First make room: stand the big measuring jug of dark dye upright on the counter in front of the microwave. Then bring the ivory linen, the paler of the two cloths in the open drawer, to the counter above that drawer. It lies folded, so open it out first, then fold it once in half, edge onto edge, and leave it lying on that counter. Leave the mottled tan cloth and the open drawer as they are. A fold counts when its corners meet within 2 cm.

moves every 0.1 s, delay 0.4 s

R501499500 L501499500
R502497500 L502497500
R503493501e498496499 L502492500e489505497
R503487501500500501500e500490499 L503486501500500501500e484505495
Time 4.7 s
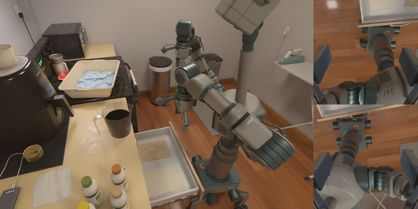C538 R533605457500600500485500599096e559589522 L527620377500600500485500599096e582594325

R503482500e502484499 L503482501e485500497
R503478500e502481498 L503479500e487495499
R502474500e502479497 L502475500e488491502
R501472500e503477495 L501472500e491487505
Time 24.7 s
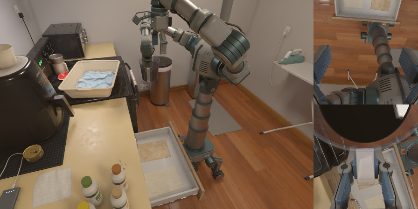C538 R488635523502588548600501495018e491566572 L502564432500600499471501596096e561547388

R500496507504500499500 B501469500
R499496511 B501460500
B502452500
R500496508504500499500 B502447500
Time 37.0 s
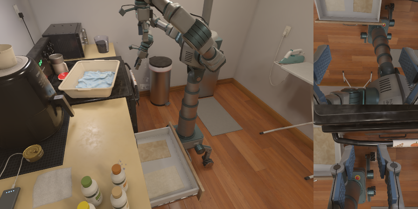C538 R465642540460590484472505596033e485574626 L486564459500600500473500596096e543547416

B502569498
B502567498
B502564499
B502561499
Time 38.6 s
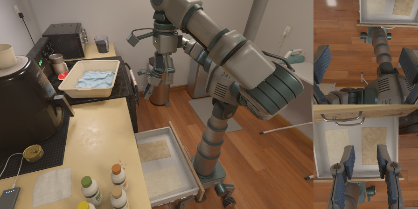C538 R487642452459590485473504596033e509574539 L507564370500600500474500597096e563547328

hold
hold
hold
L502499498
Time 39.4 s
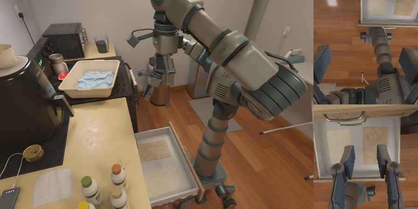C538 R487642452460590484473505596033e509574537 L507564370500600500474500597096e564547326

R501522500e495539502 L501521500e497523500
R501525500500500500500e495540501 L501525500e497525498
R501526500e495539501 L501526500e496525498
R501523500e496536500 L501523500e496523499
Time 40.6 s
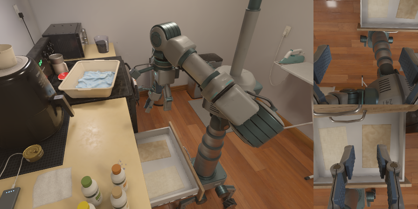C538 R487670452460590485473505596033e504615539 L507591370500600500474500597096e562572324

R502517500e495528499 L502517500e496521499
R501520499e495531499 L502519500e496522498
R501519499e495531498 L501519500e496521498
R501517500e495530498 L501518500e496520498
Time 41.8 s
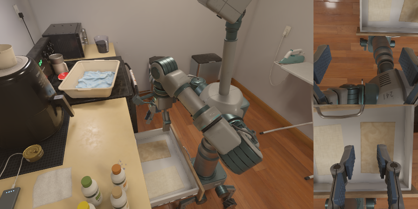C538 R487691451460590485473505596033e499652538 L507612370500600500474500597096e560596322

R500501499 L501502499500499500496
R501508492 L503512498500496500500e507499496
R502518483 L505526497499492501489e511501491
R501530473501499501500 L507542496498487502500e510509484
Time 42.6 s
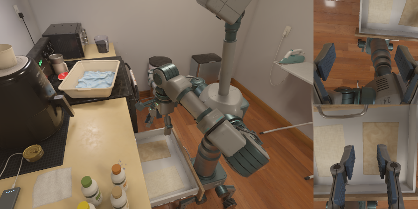C538 R487699445460590485473504596033e495656531 L509623370499600497463502593083e564597318

R501542463501499501500 L510558496497481502490e499517489
R501542463501498501500 L510557496498481502500e497517491
R501542463 L510558496498481502490e494518493
R502541463500499500500 L509558496497482502500e490518495
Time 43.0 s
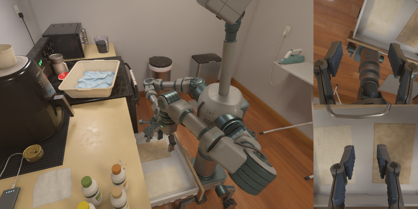C538 R487718428460591486471502596033e489668513 L513650367498600492437505578066e566604311

R502541463500499500500 L509558496497482502490e487518498
R504541463 L510558497498481502500e485521499
R506538466 L510554497498482501500
R505523479 L506532499498489501500e488525496
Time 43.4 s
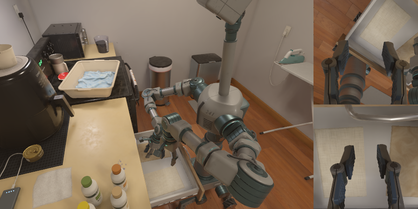C538 R487737412460591487470500595033e490679495 L516677365498599487418505557049e564611307

R502506493 L502509501e495530491
Le498530491
L501498501e499530491
Le499529494
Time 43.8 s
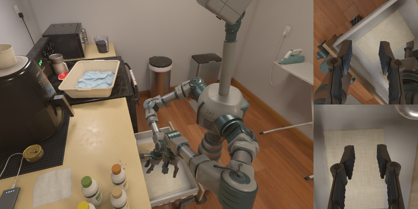C538 R489752398460591488469499595033e493688481 L519699363500599483407506535040e559621306

Le499532494
R501499500 L501499500500499500494e499529497
R503511490 L505517502499494501500e497529499
R506528474 L510540505497487501500
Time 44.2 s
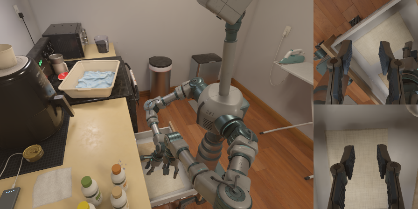C538 R489752398460591487469500595033e493688481 L520698363499599484407505535040e558634303

R508540464 L515552512497483501500
R508540462 L518551521497482502500
R507531469 L521549527497482502500
R505515485499499501500 L522547528498482502500e482543521
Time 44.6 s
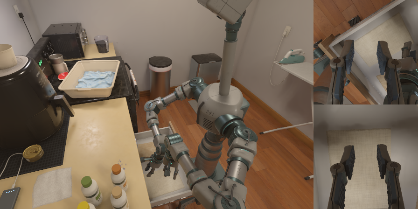C538 R490758392460591487469500595033e496691475 L522707364501598482404505526034e557646302

L516533521499487502500e492538515
L508513510e500520506
hold
L501498500500500500500
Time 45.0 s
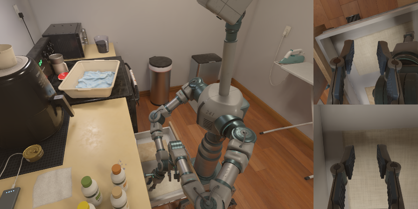C538 R493772380460591487469500595033e504697462 L530730374504597478400503499034e548663310

hold
hold
L500498501
R500498501 L500497502
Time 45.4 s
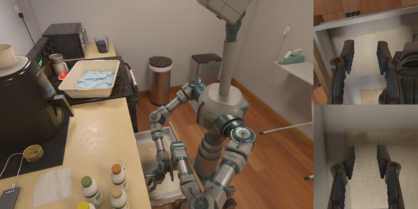C538 R493772380460590486468500595033e504697462 L531733376504597478400502494034e547668312

hold
hold
L512500504499497500500
L524503507499494501500
L534508510499491501500
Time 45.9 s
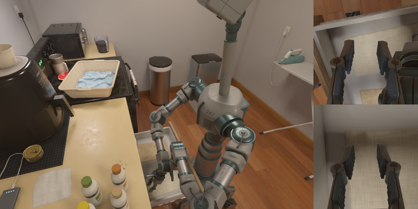C538 R493772380460590486468500595033e504697462 L531733377504597478400503494034e547667312

R501499500 L538514512498490501500
R501500499 L527526514498491501500
R501501499 L512538516499493501500
R501502498 L500545516499495500500
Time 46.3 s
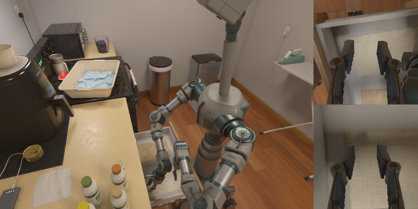C538 R493772380460590486469500595033e504697462 L540735379505597477401502485034e547672313

R501503497 L495547516499496500500
R502502497 L494548516500497501500e497524520
R502502498 L494547516500497501500
R501502499 L495537513500497501500
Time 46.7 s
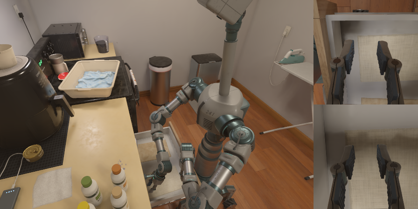C538 R493773379460590486469500595033e505697461 L547751385507597475403500474034e547685320

R501501499 L496526509500498501500
L498513505
hold
hold
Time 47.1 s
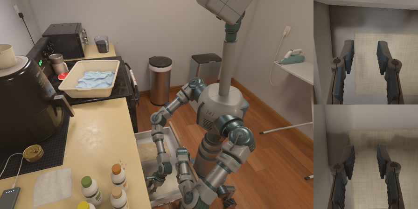C538 R493775378460590487469500595033e506698460 L544771392508596475405500469034e546695329

hold
R499507499501500499500 L500507499
R498515497 L500516498
R498518496 L501519497
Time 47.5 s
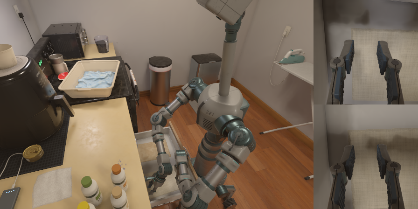C538 R494775377460590486469500595033e506698459 L543775393507596475405499469034e546697331

R497517497 L501518498501499500500
R499513499 L501514499
R501508500 L500509500500500501500
R501506500 L500506501
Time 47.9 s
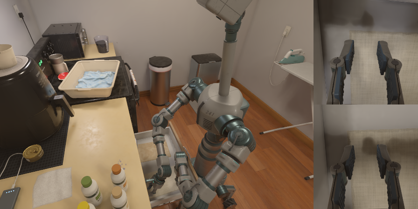C538 R493781376461591488469499595033e509700456 L543781392507597475405499469034e547699332

R500505501 L501505501
R500505502500501500500
L500504500
R500505502
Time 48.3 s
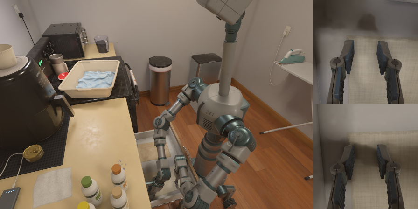C538 R492785375460591487469500595033e511702454 L543786392507597475405499468035e549701332

hold
hold
R500503503 L499503500
R500502503501500500493 L499501500500500500492
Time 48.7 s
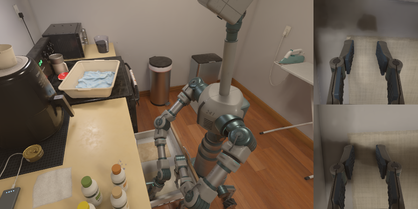C538 R492785375460591487469500595034e512702454 L544786392507597476405499468035e549701332

R499501504 L498501500
R499502505500500500490 L498501499500500501490
R499502505 L498501499
R499502505501500500495 L498501499499500500495
R499502506 L497501498
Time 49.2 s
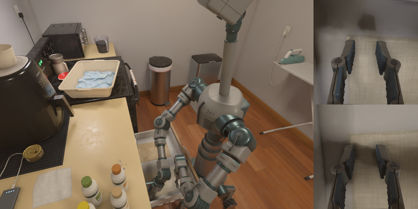C538 R492785375460591487469500595028e511702454 L543786392508597476405500468028e548701332

R498502506501500500493 L498501498499500500493
R498502506 L497501498
R499502505501501500494 L498501499500499500493
R498502506501501500494 L497501499500499500494
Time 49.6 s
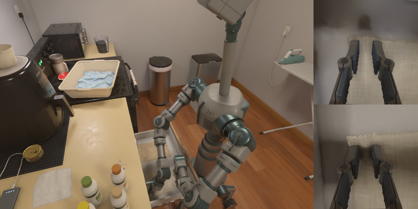C538 R492785376460591486469500595019e511702456 L542786392507597476405499469019e548701332

R498501506 L497501499
R498501506501500500495 L497501499500500500495
R499501505 L498501499
hold
